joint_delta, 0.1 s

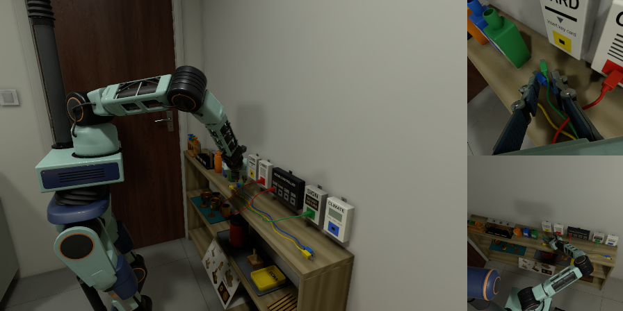R joints 50 77 48 104 24 7 65, 599 83 60, 43 62 -66, 83 -56 0, 25. Torso joints 426. Base. Camera 113 -924 501, 39 88 -28, 91 -41 0

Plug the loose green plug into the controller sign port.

R455519502463507490505500 B500500500
